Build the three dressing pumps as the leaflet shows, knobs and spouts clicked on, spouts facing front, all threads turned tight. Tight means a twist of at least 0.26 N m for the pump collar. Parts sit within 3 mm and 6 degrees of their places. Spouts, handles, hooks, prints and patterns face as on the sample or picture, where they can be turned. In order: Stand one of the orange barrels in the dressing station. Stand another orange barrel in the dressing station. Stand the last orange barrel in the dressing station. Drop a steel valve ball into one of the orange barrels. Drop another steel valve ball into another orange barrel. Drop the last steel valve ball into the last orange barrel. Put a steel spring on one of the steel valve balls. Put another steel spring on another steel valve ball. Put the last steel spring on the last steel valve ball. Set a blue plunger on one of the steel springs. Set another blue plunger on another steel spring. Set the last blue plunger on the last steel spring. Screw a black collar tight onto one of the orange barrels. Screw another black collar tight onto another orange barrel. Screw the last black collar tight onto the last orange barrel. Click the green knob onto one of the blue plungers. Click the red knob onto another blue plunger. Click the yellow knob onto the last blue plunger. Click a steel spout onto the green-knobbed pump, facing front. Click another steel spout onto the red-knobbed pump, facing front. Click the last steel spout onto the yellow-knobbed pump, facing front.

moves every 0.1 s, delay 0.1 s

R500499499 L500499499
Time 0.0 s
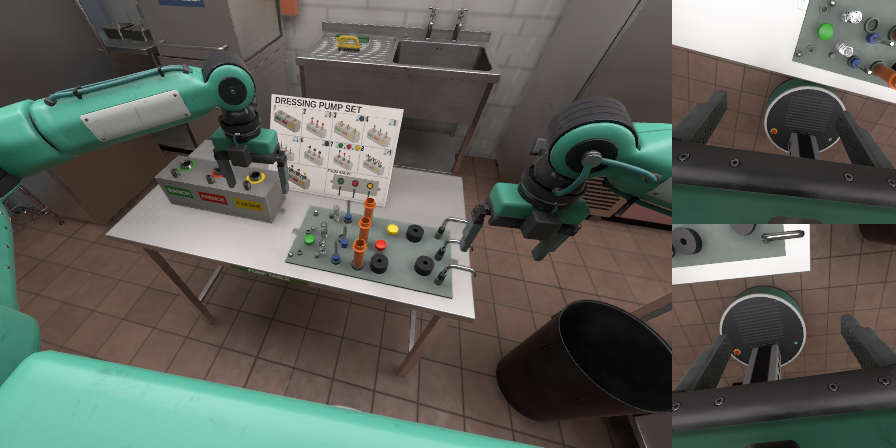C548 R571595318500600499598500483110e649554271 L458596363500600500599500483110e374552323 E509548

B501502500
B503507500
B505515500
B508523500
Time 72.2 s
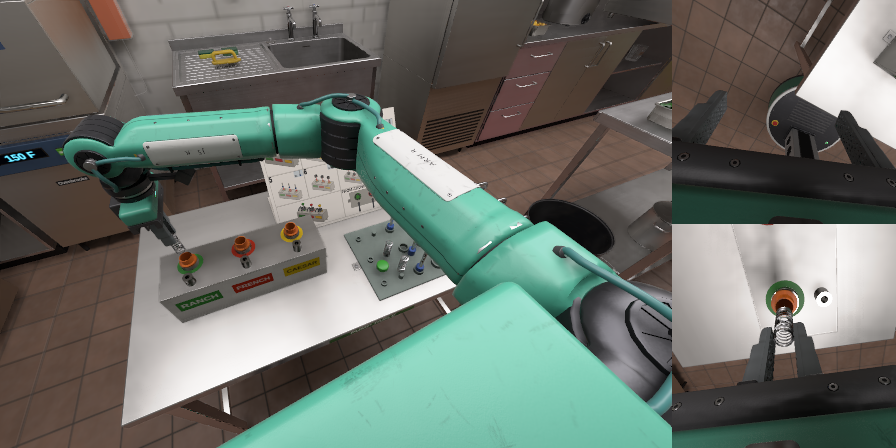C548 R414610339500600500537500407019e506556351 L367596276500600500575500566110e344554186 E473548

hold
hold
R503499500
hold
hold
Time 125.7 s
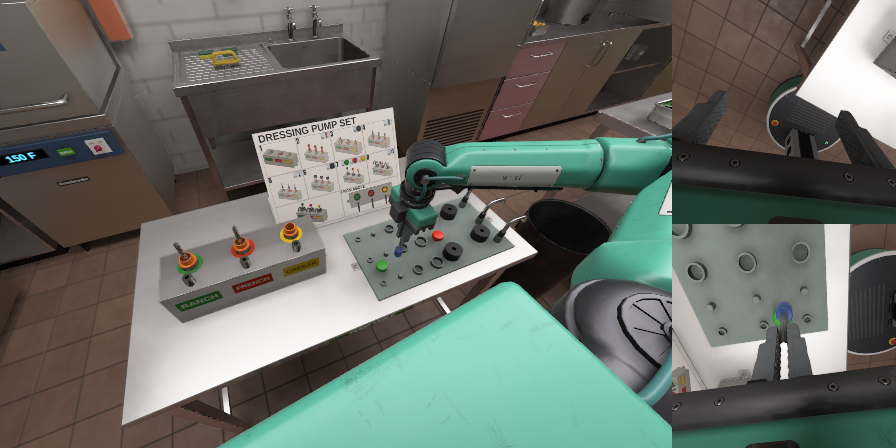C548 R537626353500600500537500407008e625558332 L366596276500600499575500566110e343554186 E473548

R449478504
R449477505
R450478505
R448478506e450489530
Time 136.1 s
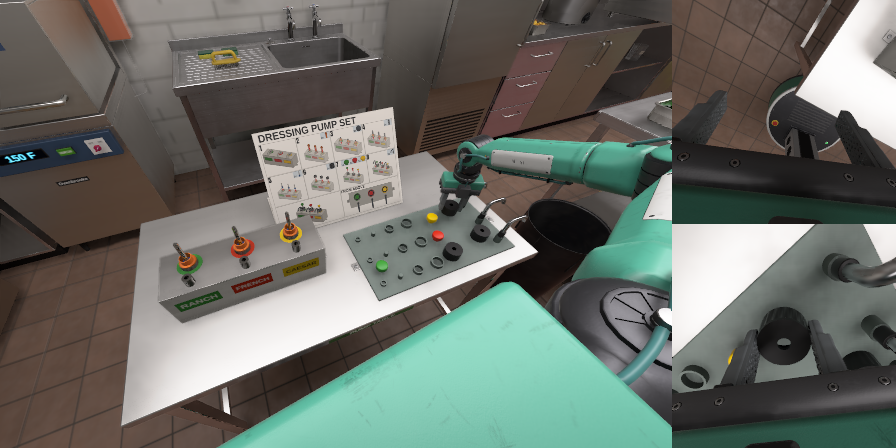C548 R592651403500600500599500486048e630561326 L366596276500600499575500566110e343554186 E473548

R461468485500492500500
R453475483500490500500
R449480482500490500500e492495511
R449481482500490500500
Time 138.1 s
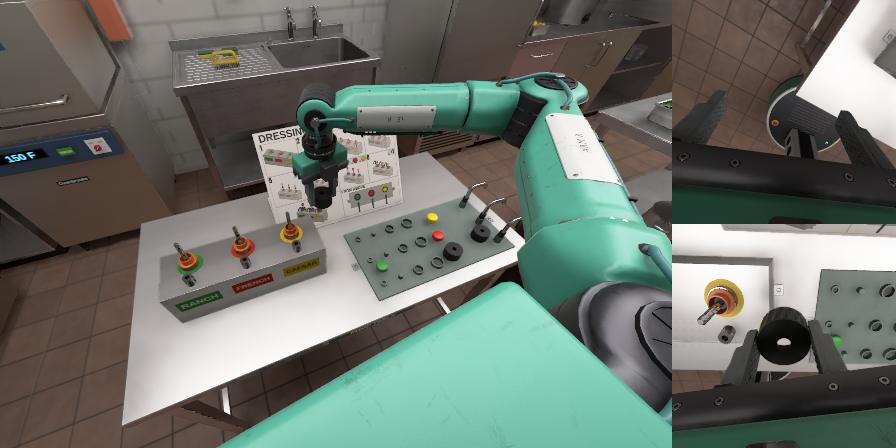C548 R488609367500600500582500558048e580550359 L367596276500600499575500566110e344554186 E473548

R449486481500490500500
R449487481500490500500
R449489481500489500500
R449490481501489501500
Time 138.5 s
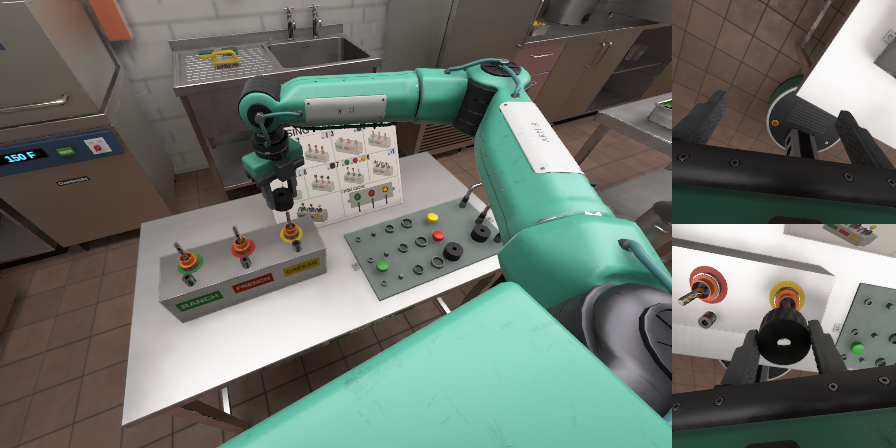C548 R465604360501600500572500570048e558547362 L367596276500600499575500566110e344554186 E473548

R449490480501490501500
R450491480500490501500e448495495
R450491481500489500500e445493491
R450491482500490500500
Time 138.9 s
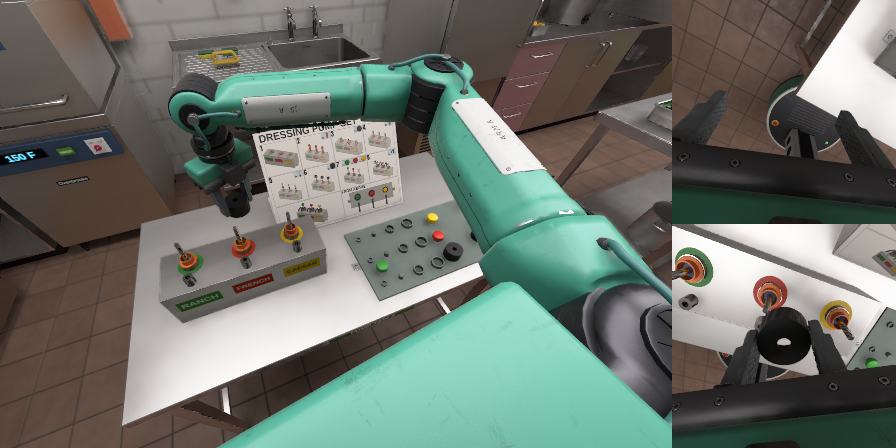C548 R443600352501600500560500580048e535545360 L367596276500600499575500566110e344554186 E473548

R449491481501490501500
R450491481501490501500
R450492481500489501500
R453494482500490501500
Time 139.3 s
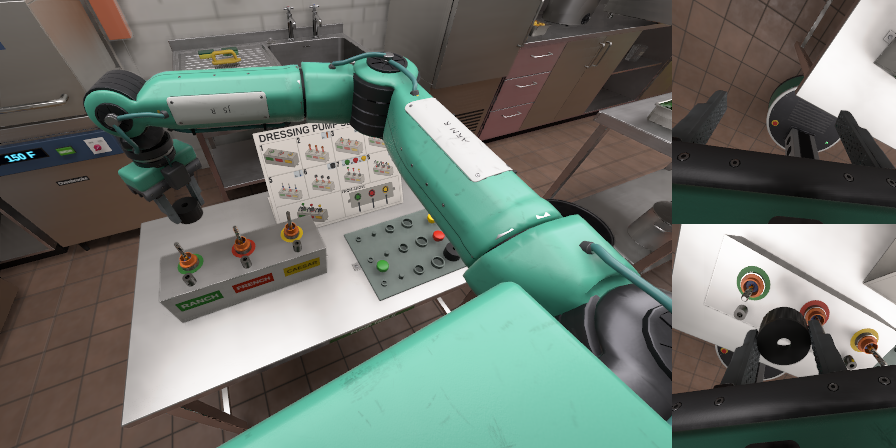C548 R421596344500600500547500588048e513544353 L367596276500600499575500566110e344554186 E473548

R468504487501492501500
R483512493501494500500
R496511499
R501503500500499501500
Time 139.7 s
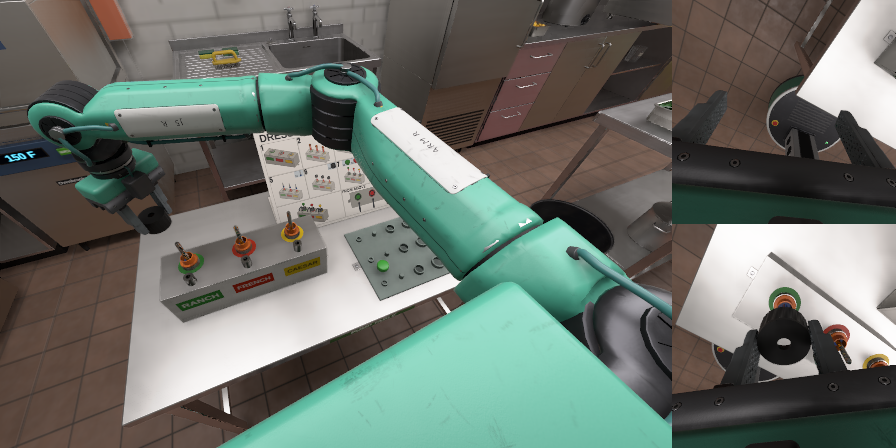C548 R411600341501600500539499592048e503546349 L367596276500600500575500566110e344554186 E473548

R502499500
hold
hold
hold
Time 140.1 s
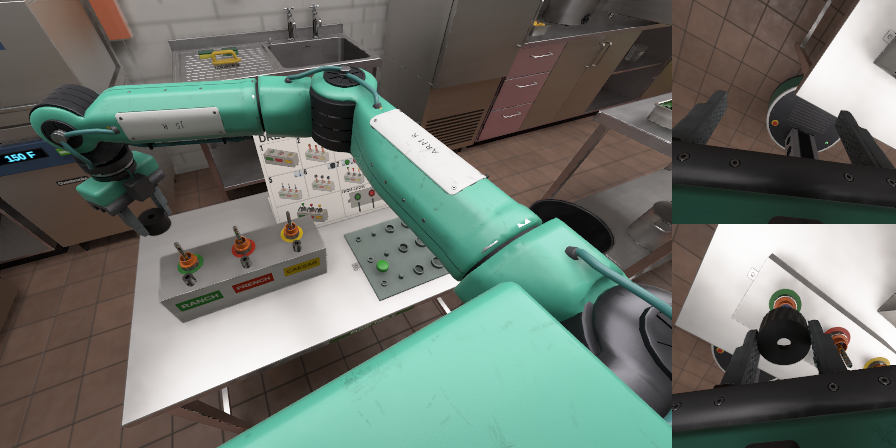C548 R411600341500600500539500592048e503546349 L367596276500600500575500566110e344554186 E473548

R503499500
R504499500
hold
hold
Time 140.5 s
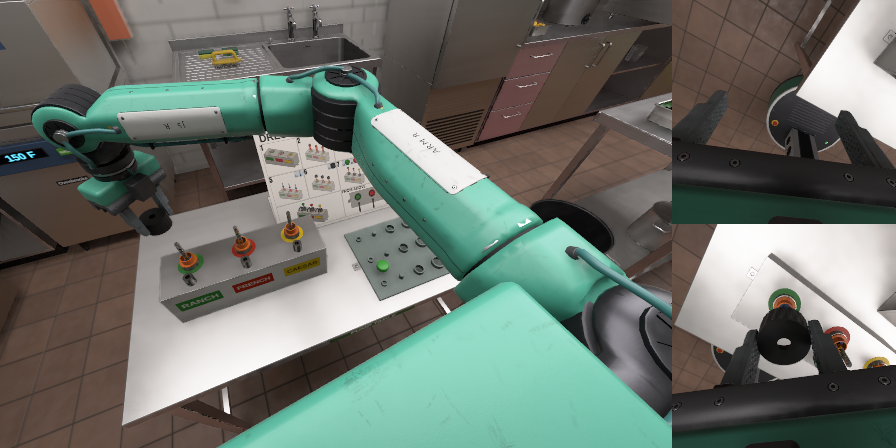C548 R411600341500600500539500592048e504546349 L367596276500600500575500566110e344554186 E473548

hold
R506509497499500500500
R510521495
R511531495499500499500
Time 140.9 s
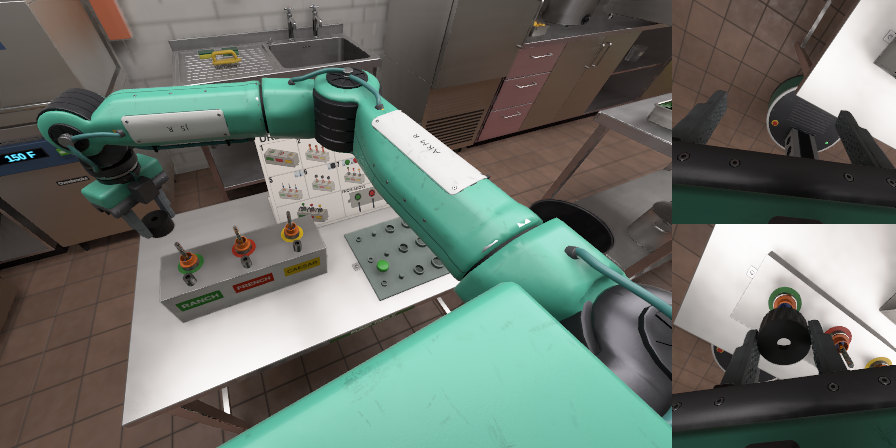C548 R413604340500600500539500592048e506548350 L367596276500600500575500566110e344554186 E473548

R510533496
R506530497
R503523499
R501520499
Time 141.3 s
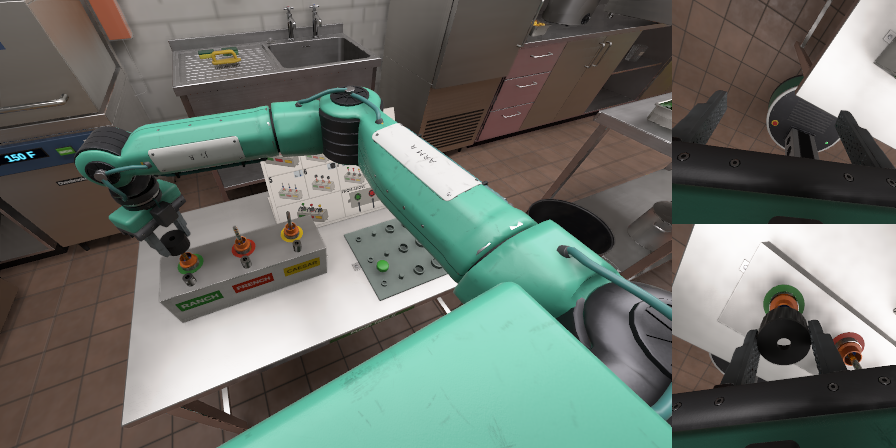C548 R415617339501600499539500592048e506555351 L367596276500600500575500566110e344554186 E473548

R501520500
R501520500
R501519500
R501511500
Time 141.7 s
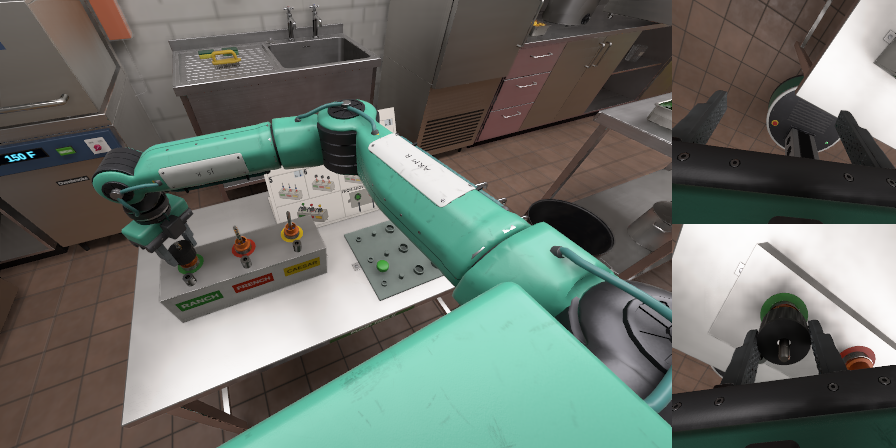C548 R415626339501600499539500592048e506560351 L367596276500600500575500566110e344554186 E473548

hold
hold
R502499499
hold
R502502500
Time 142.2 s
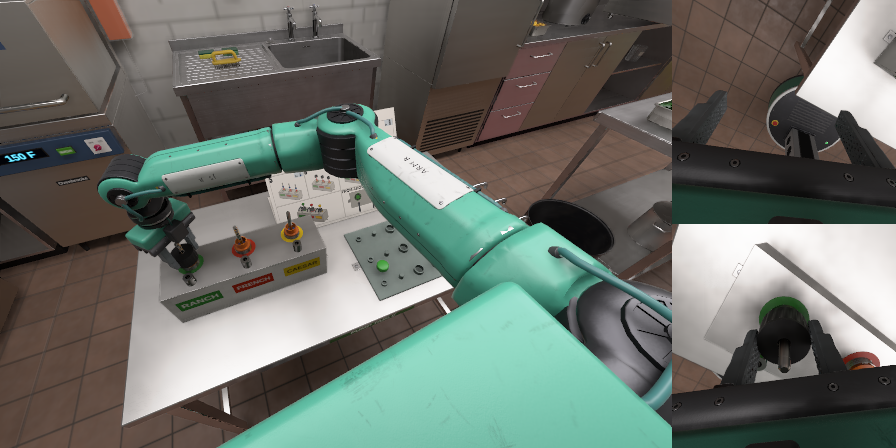C548 R415627339501600499539500592048e506560351 L367596276500600500575500566110e344554186 E473548

R502504500
R502505499
R501505499
hold
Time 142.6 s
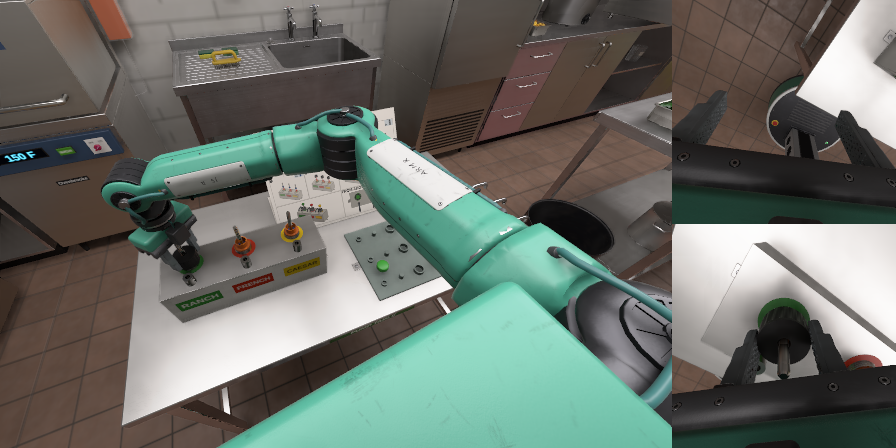C548 R415629339501600500539500592048e506561351 L367596276500600500575500566110e344554186 E473548

hold
hold
R502500499499521500500
R502500499499543500500
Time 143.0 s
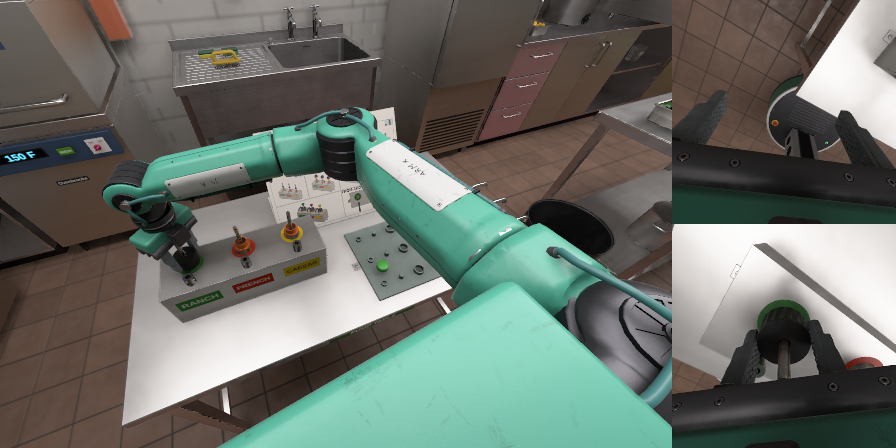C548 R415630339501600499549500587048e506562351 L367596276500600500575500566110e344554186 E473548

R502500499500554500500
R501500499500554500500
R501500499500554500500
R501500499500554500500e499499499
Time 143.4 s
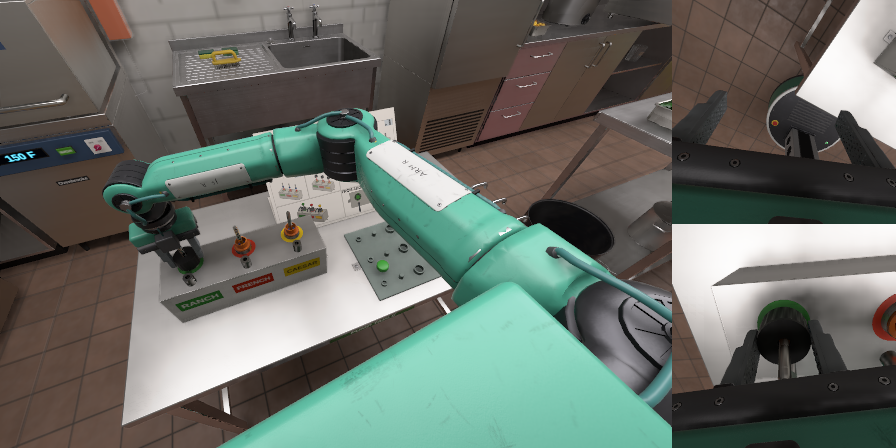C548 R415630339501600499593500537048e506562351 L367596276500600500575500566110e344554186 E473548

R502500499500554500500
R502500499500555500500
R502500499500554500500
R502500499500554500500
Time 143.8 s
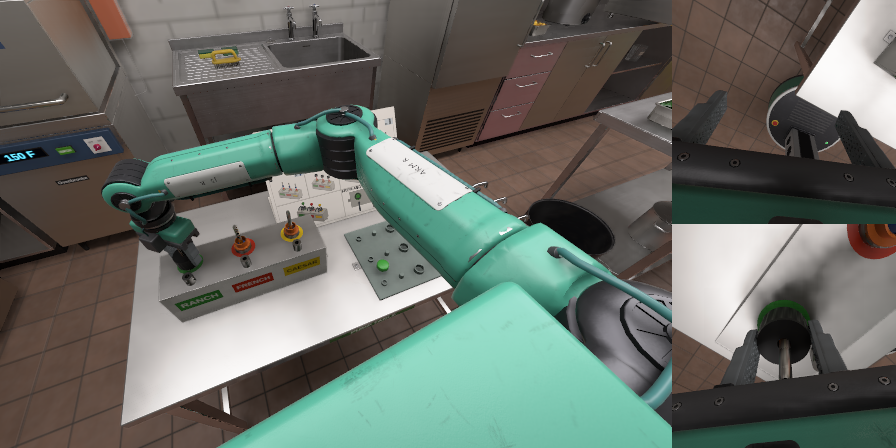C548 R415629339501600499592499460048e506561351 L367595276500600500575500566110e344554186 E473548

R502500499500555500500
R502500499500554500500
R502500499500553500500
R502500499500554500500
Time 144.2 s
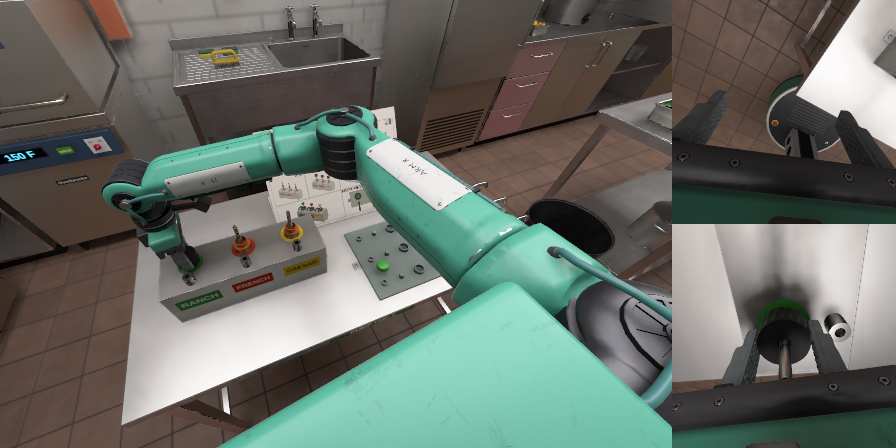C548 R415629339501600499527499404048e506561351 L367595276500600500575500566110e344554186 E473548

R502500499500555500500
R502500499500554500500
R502500499500553500500
R502500499500553500500
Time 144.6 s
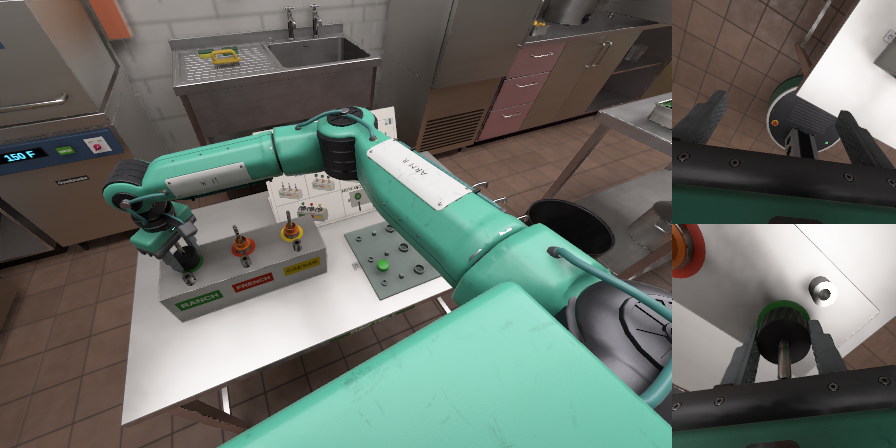C548 R415629339501600499450499413048e506561351 L367595276500600500575500566110e344554186 E473548

R502500499500554500500
R502500499500554500500
R502500499500554500500
R502500499500554500500
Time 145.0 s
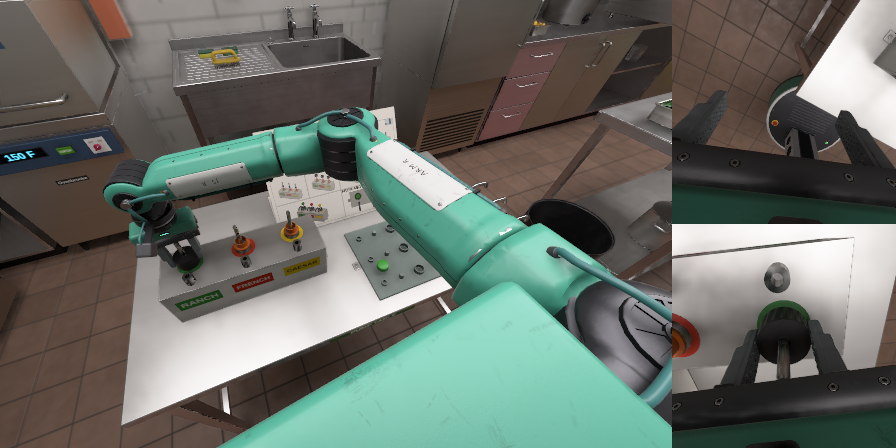C548 R415630339500600499403500474048e506562351 L367595276500600500575500566110e344554186 E473548

R502500499500554500500
R502500499500553499500
R502500499500554499500
R502500499500552500500
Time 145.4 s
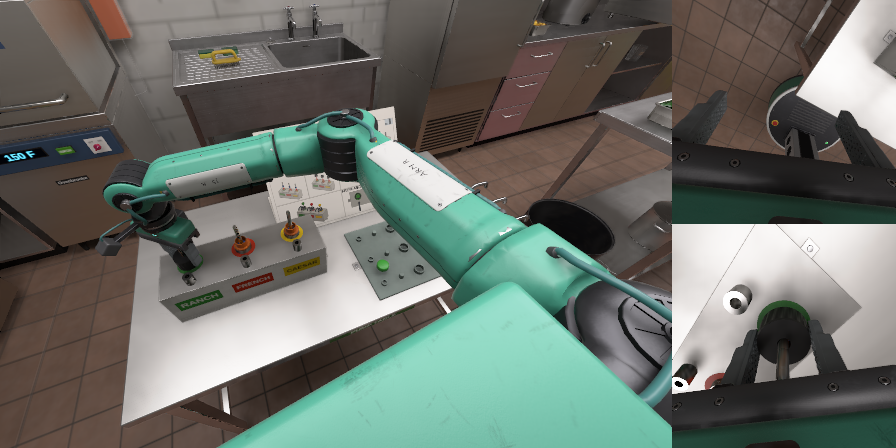C548 R415630339501600499414501551048e506562351 L367595276500600500575500566110e344554186 E473548

R502500499500539500500
R502500499500524500510
R502500499500511500500
hold
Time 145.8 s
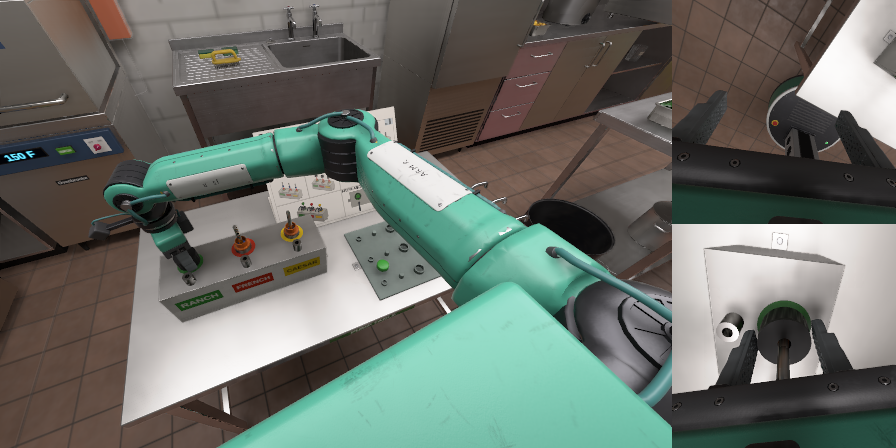C548 R415630339500600499440501580058e506562351 L367595276500600500575500566110e344554186 E473548

hold
R501499500500496500500
R501499500500477500500
R501499500500457500500
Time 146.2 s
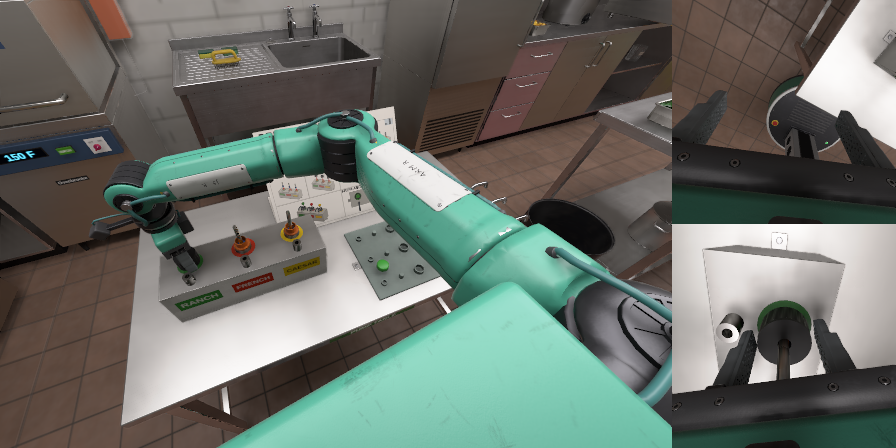C548 R415630339501600499431501572058e506563351 L367595276500600500575500566110e344554186 E473548

R501499499500447500500
R501499499500445500500
R501499500500445500500
R502498500500444500500
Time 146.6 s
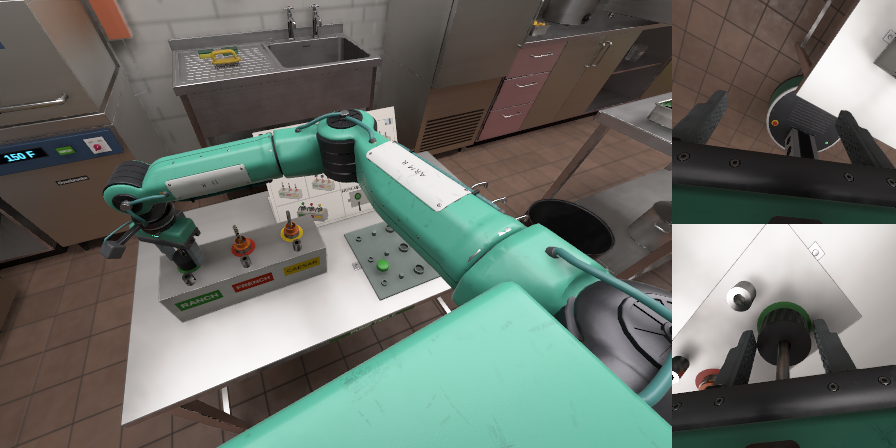C548 R415630339501600499401501512058e506562351 L367595276500600500575500566110e344554186 E473548

R502498500500444500500
R502499500500444500500
R501499500500445501500
R501499499500445501500
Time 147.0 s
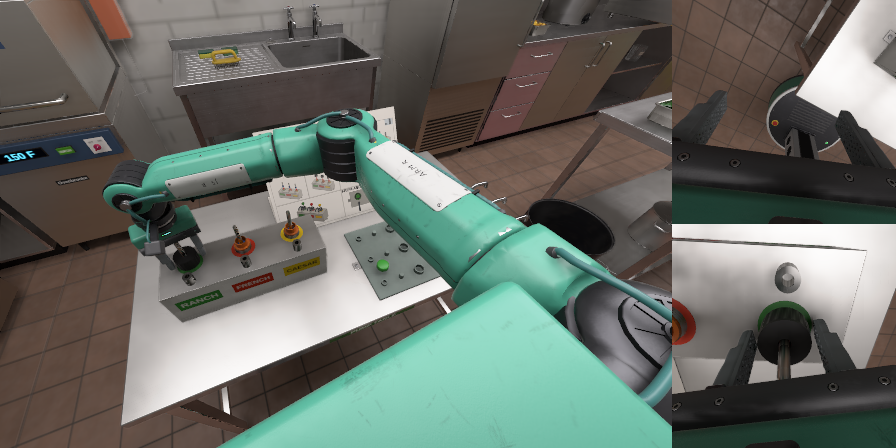C548 R415630339501600499430500428058e506562351 L367595276500600500575500566110e344554186 E473548

R501499499500445500500
R501499499500444500500
R501499500500445500500
R502499500500445500500
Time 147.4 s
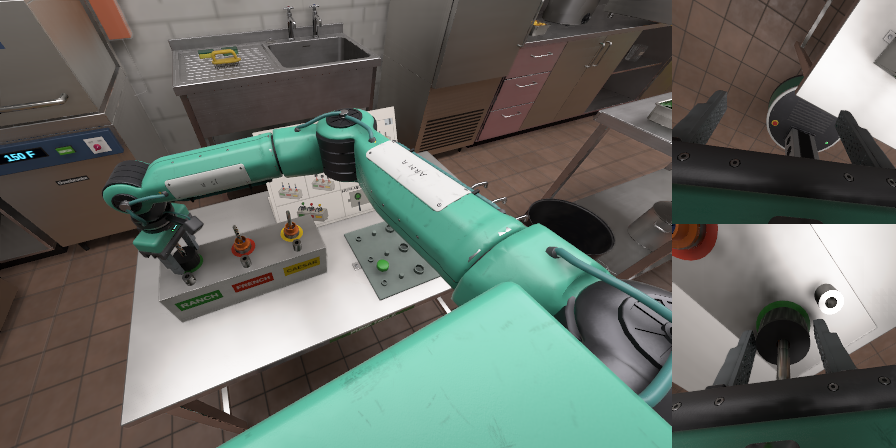C548 R415630339501600499494499400058e506562351 L367595276500600500575500566110e344554186 E473548

R502499500500444500500
R502499499500445500500
R501499499500445500500
R501499500500445500500
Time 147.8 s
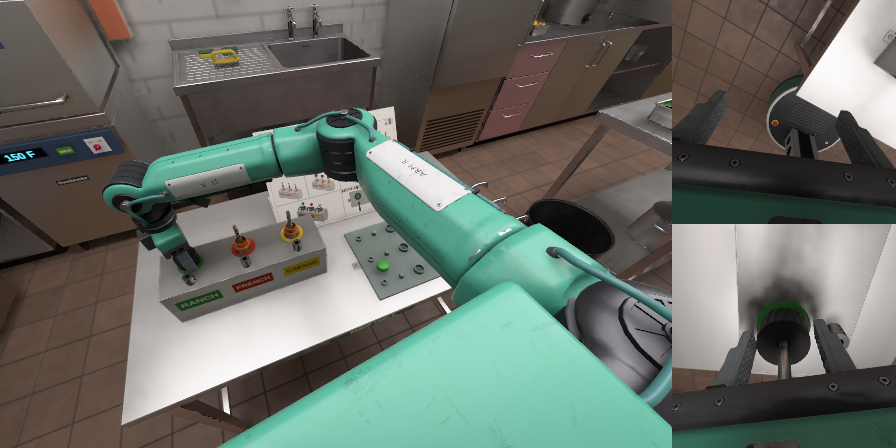C548 R415630339501600499575499434058e506562351 L367595276500600500575500566110e344554186 E473548

R501499500500444500500
R502499500500445500500
R502499499500445500500
R502499500500444500500
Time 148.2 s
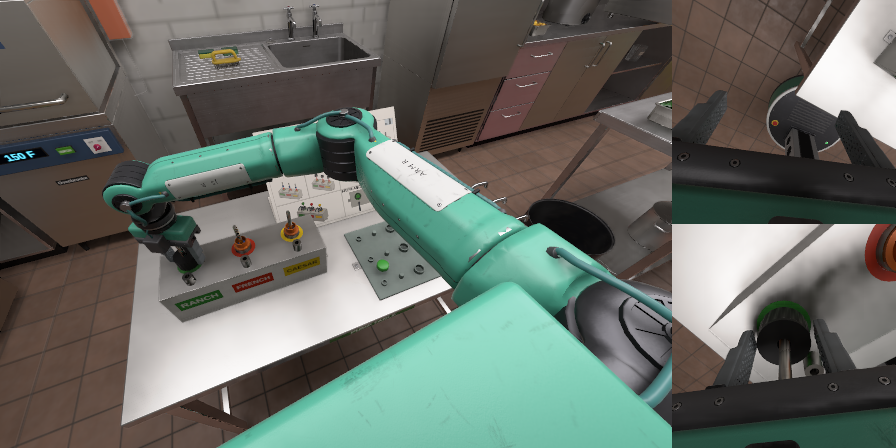C548 R415630339501600499600499500058e506562351 L367595276500600500575500566110e344554186 E473548

R501499500500445500500
R501499500500444500500
R501499499500444500500
R502499499500448500500
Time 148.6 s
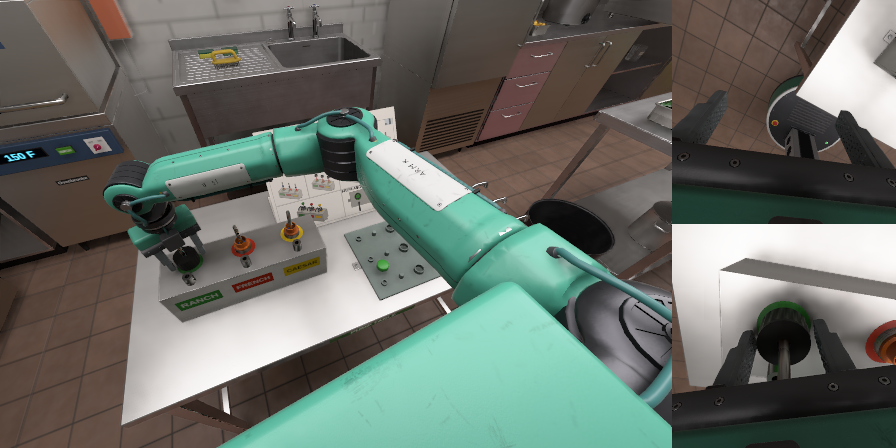C548 R415630339501600499561500579058e506562351 L367595276500600500575500566110e344554186 E473548

R502499499500461500500
R501499500500475500500
R501499500500488500500
hold
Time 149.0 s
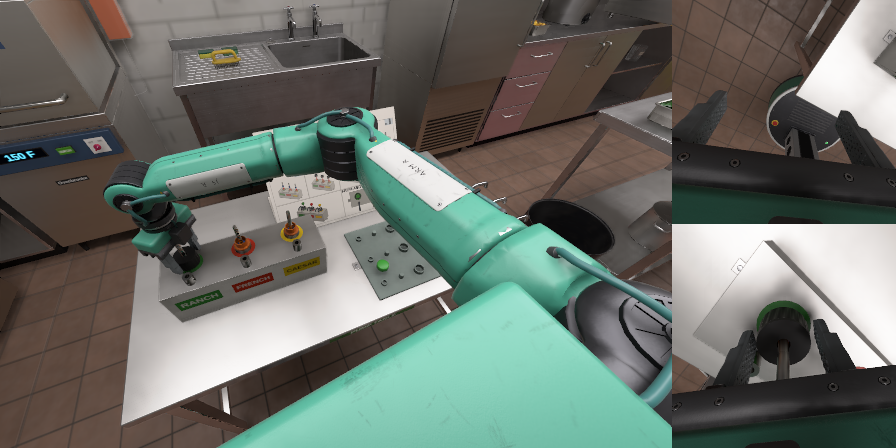C548 R415630339501600499524501597058e506562351 L367595276500600500575500566110e344554186 E473548

hold
R501499499500501500481
hold
hold
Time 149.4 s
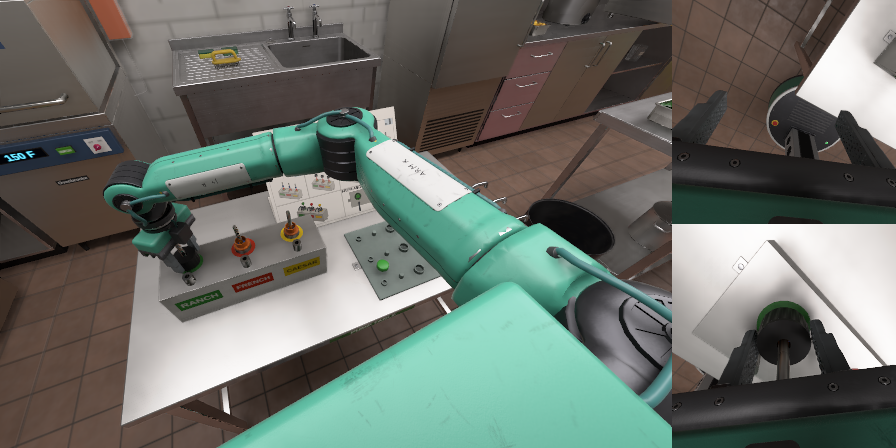C548 R415630339501600499524501597047e506562351 L367595276500600500575500566110e344554186 E473548

hold
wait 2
R502499499500522500500
R502499499500544500500
R502499499500553500500
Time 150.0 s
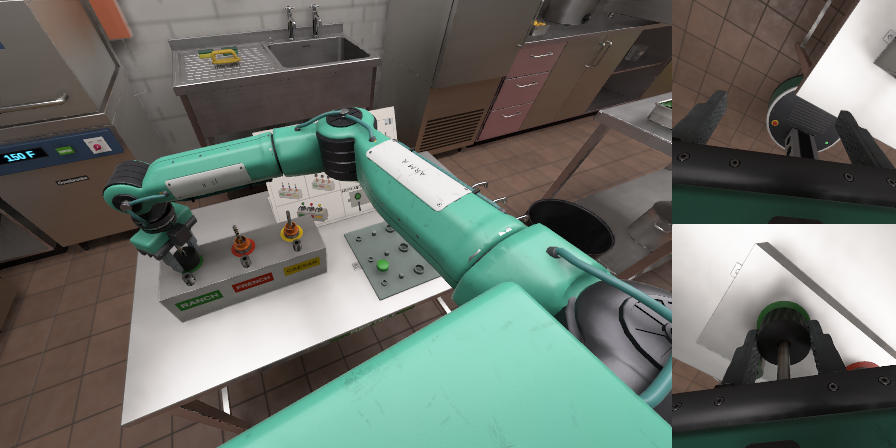C548 R415630339501600499553500585047e506562351 L367595276500600500575500566110e344554186 E473548

R502499499500553500500e499498499
R502499499500553500500
R501499499500554500500
R501499499500554500500
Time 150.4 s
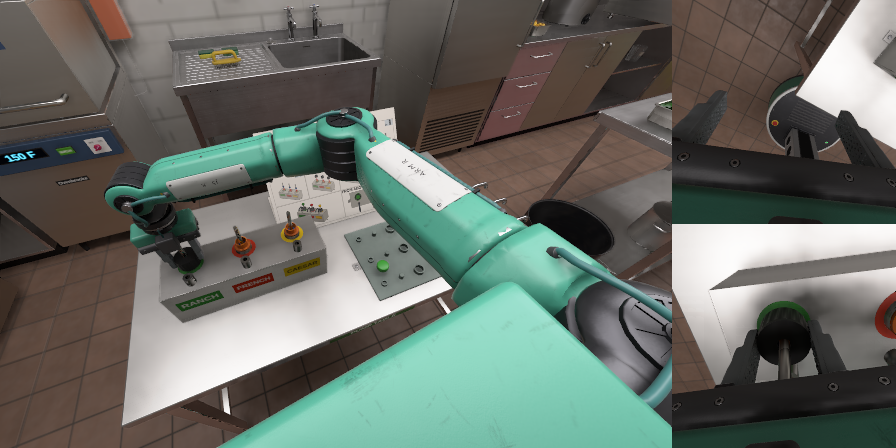C548 R415631339501600499597499523047e506562351 L367596276500600500575500566110e344554186 E473548

R502499499500554500500
R502499499500554500500
R502499499500553500500
R502499499500554500500
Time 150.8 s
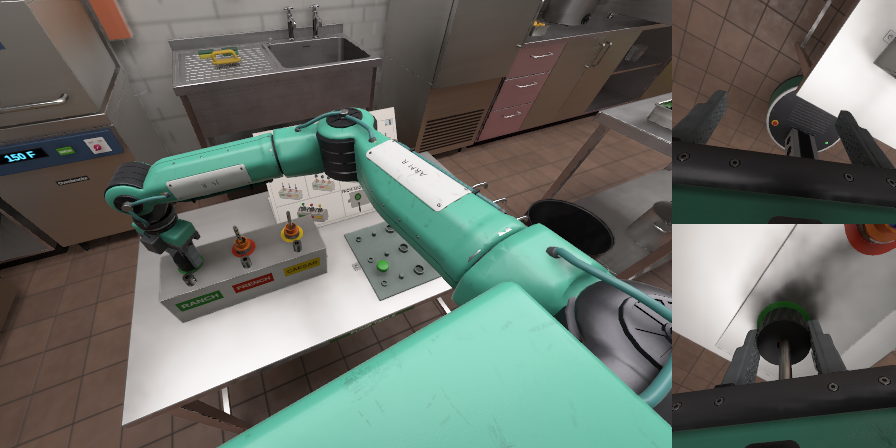C548 R415631339501600499585499447047e506562351 L367596276500600500575500566110e344554186 E473548

R502499499500554500500
R502499499500554500500
R502499499500554500500
R502499499500554500500
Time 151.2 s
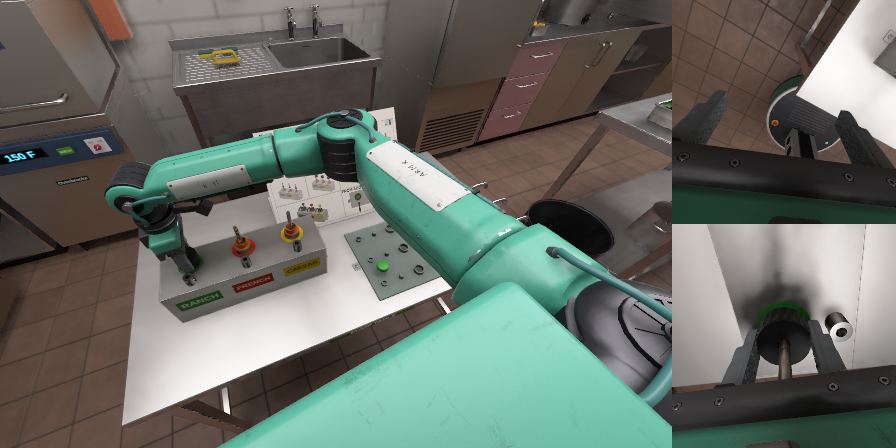C548 R415631339501600499522499402047e506562351 L367596276500600500575500566110e344554186 E473548

R502499499500554500500
R502499499500554500500
R502499499500553500500
R502499499500554500500
